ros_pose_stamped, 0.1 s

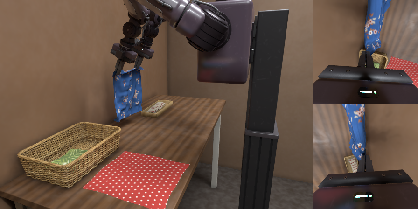R 536 -185 335, 44 0 -90, 90 0 44, 2. L 534 12 335, 44 0 -90, -90 0 -44, 2. Base. Camera -73 930 489, 39 -88 -29, -92 -40 -3
right_pose: {position: {x: 0.5356, y: -0.1854, z: 0.3352}, orientation: {x: 0.688, y: 0.690, z: 0.159, w: 0.158}}
right_gripper: {position: 0.0018}
left_pose: {position: {x: 0.5343, y: 0.0118, z: 0.3352}, orientation: {x: -0.690, y: 0.687, z: -0.160, w: 0.161}}
left_gripper: {position: 0.0020}
base: {forward: 0.0000, left: 0.0000, turn_left: 0.000}

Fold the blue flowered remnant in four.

right_pose: {position: {x: 0.5354, y: -0.1856, z: 0.3350}, orientation: {x: 0.688, y: 0.690, z: 0.159, w: 0.158}}
right_gripper: {position: 0.0029}
left_pose: {position: {x: 0.5342, y: 0.0118, z: 0.3352}, orientation: {x: -0.690, y: 0.687, z: -0.160, w: 0.161}}
left_gripper: {position: 0.0025}
base: {forward: 0.0000, left: 0.0001, turn_left: 0.000}
